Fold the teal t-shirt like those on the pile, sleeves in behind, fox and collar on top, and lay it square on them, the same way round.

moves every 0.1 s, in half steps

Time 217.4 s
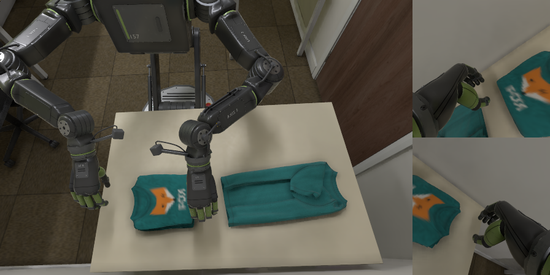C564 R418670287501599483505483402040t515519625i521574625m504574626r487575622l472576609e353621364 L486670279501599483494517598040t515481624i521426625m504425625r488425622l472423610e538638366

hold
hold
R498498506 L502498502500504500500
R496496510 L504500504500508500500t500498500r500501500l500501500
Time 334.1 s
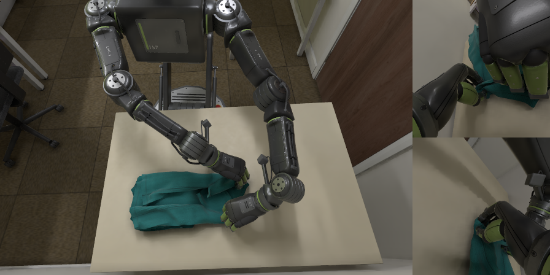C564 R515692305507598480599490489008t515540622i521562625m504564625r488559622l472561609e429642361 L513691274490598485597513523009t516463623i520441624m504438625r487442622l472440609e544649357

R496506500t500491502i500502500m500501500r500502500l500502500 Lt499506501i501497501m500498500r500498500l500498500
Rt500488503i500504501m500503500r500506500l500507500 Lt499510501i501493501m500495500r500492500l500492500
Rt500487503i500505501r500508500l500508500 Lt499511502i500491501m500493500r501490500l499489500
Rt500486503m500503500l500506500 Lt500511502i500492501r500491500l500491500
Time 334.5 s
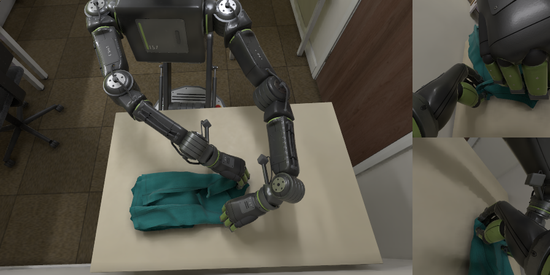C564 R515692305507598480599490489013t515538622i521564625m504566625r488564622l473566610e429642361 L513691274490598485597513523018t515467623i521436625m504434625r487435622l472433609e544649357

Rt500485503i500504500 Lt500511502i500494501
Rt500485503 Lt500512502i500496500r500498500
R496506502t501485503i500501500 L502506502t501512502i500497500
Rt501493502i500499500r500495500l500495500 Lt501505501i500499500r500505500l500504500
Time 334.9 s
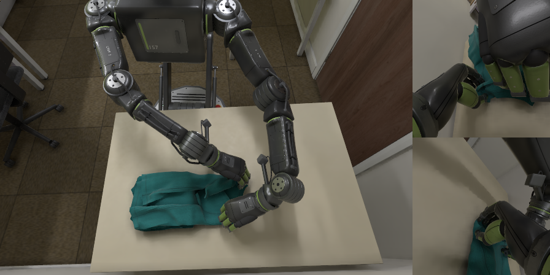C564 R515692305507598480599490489023t514530623i521568625m504568625r488567622l472569610e429642361 L513691274491598485597513523027t514472624i521430625m504431625r487431622l472429609e544649357

Rt502504499i500495499m500498499 Lt502493499i500506499m500502499r500506500l500505500
Rt503513497i500492498m500496499 Lt503482495i500512497m500505498
R496506502t503518494i500490497m500495498 Lt504472490i500517496m500508498
Rt503519493i500490497m500495498 Lt504470486i499517495m500508498l500501500
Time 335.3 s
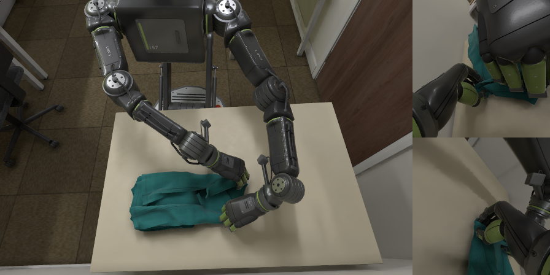C564 R515693304507598480599491489007t515541621i521560624m504564624r488562622l472564610e429642361 L513691274491599486597512523005t517457620i521439623m504436623r487436622l472433609e544649357

Rt503519491i499489496m500493498r500498500l500499500 Lt503479490m501507498r500501500l500502500
R500500502t502513495i499492497m500496499l500498500 Lt502486494i499511497m501505499r500503500l501503500
R500502502t502509497i499492498r500498500 Lt501492497i500509498m500504500l501504500
Rt502504499i500494499m500499500r500498500l500498500 L498504502t500497499i500507498m500503500r500504500l500504500
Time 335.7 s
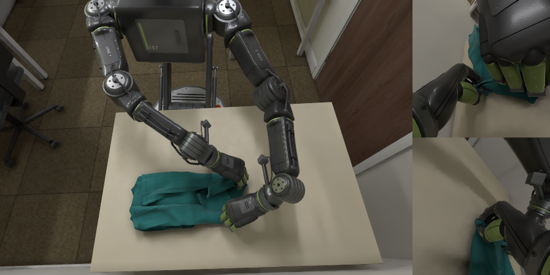C564 R515693304507598480599491489000t515547619i520560624m504560623r488561622l472563610e429642361 L514691274490598485597513523001t516455620i520439624m504437624r487439622l473437609e544649357

R498504502t501500501i500496500m500500501r500497500l500497500 L498506502t500500501i500505499m500502500
Rt501497502i500497500 L500506502t499502502i500503500m500501500l500502500
Rt501495502i500499500m500501501 Lt499504502i500501500r500501500
Rt501495502 Lt499504501m500500501
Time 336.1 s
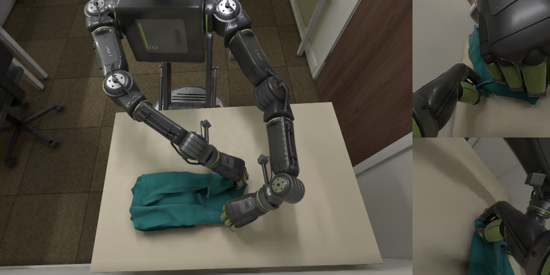C564 R515693304508598480599490489001t515543621i520559624m504560624r488558622l472560610e429642361 L513691274490598485597513523005t516459622i520440624m504438624r487441622l472440609e544649357

Rt500494503i500500501r500501500l500501500 Lt500505501i501500500r500499500l500499500
Rt500491503i500503501m500502501 Lt500506502i501497501m500498501r500500499
Rt501499501i500499500m500499500r500499500l500499500 Lt500499500i500500501m500500499l500500499
Rt502507498i500495498m500497499 Lt501492498i500504499m500502499r500501500l500501500
Rt502509497i500493498m500496499 Lt501487496i500506498m500504499
